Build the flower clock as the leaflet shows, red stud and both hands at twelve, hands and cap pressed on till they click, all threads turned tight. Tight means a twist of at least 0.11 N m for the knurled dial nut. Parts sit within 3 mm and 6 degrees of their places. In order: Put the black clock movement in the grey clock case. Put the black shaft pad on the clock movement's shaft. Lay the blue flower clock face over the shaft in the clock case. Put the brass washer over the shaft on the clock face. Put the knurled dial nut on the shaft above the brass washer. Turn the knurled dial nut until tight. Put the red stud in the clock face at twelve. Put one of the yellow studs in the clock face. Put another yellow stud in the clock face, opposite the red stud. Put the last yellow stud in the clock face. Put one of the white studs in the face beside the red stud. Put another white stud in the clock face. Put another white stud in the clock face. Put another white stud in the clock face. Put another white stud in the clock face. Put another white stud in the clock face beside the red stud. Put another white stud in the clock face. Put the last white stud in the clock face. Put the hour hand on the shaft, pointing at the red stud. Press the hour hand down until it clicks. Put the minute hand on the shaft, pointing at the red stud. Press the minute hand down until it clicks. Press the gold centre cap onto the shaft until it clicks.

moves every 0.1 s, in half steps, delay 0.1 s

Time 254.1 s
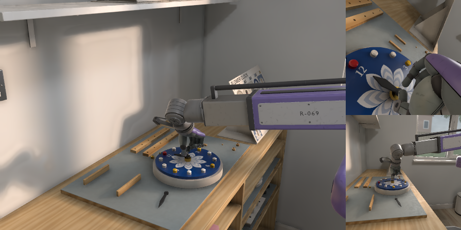C520 R516641539500600500550500586000t517537604i519559604m507535583r491531576l482530568e528586502

R503510499
R502508501l500501502
R502506501m500500501
R502506501
R502506501l500501501
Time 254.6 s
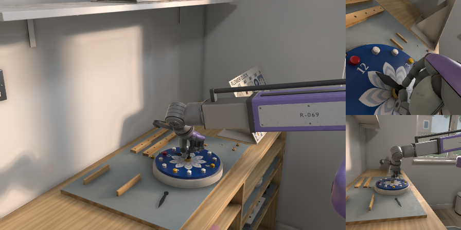C520 R516643539500600500550500586000t517538604i519559604m506536587r492531578l482532570e528588502

Rt500499501
hold
Ri499500499
hold
Rt501499502
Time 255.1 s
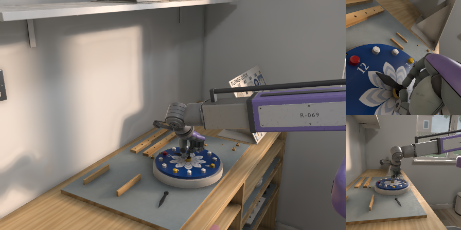C520 R516644539500600500550500586000t517538603i519559604m506536587r492532578l482532570e527588503

R502496501i500499500
R502488501t501499503
R502482501
R503480499t499500500
Rt500501499
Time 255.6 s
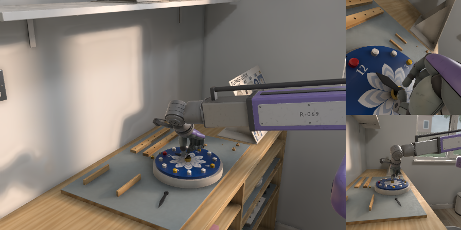C520 R516641539500600500550500586000t518537605i519558603m506536587r492532578l482532570e528587503

hold
R502498501
hold
R502498501500502500500t500498500i500502501
R497498505500510500500t500495501i499505501
R492500509500518500500
R489502509t500497499
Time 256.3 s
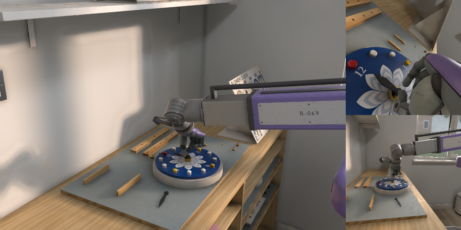C520 R516640539500600500553500585000t518536605i519560604m506536587r492532578l482532570e527586503

R489506509t500499499
R494510506
R499512502
R503512499
R502510501
